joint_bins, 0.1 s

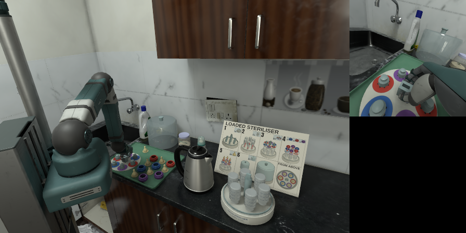R joints -66 66 112 -42 38, 240 491 35, -26 34 -90, 80 60 0, 20, tips 16 30 124, 24 66 125, 7 66 125. Torso joints 805. Base. Camera 164 -662 752, 33 86 -38, 92 -38 -7

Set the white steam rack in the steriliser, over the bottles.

128 127 127 133 120 15 128 128 128 128 128 128 128 128 128 128 128 128 128
